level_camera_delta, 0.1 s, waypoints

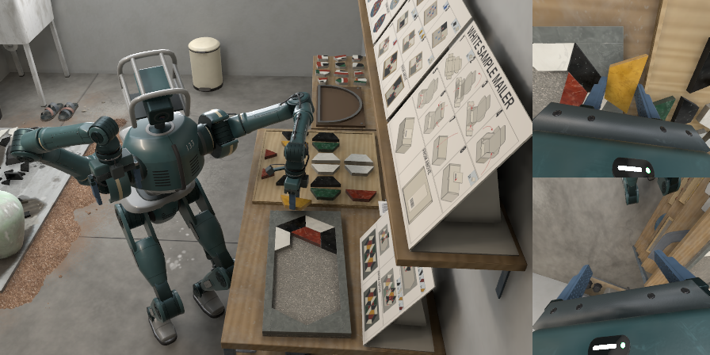R -447 970 1193, 0 100 0, 82 0 57, 110. L 67 1216 1428, -1 100 1, 28 -1 96, 48. Base. Camera 2130, -2 61 79, 100 3 0

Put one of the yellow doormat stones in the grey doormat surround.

R500500500 L507502432499514499490 B500500500
